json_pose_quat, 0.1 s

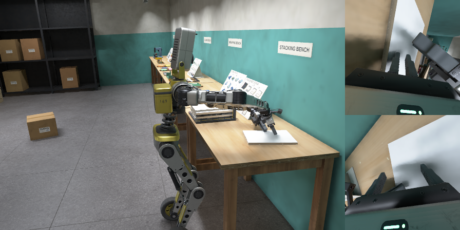R 652 -109 57, 51 25 -82, -14 -92 -37, 93. L 613 -75 36, 19 -81 -56, -10 -58 81, 16. Base. Camera -162 -1706 700, 9 95 -30, 99 -10 -4
{"right": {"position": [0.652, -0.109, 0.057], "rotation": [0.163, -0.947, 0.118, -0.250], "gripper": 0.093}, "left": {"position": [0.613, -0.075, 0.036], "rotation": [0.459, 0.882, -0.002, 0.107], "gripper": 0.016}, "base": [0.000, 0.000, 0.000]}

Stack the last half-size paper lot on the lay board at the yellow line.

{"right": {"position": [0.650, -0.116, 0.089], "rotation": [0.116, -0.955, 0.111, -0.249], "gripper": 0.098}, "left": {"position": [0.615, -0.067, 0.048], "rotation": [0.453, 0.884, 0.004, 0.111], "gripper": 0.000}}
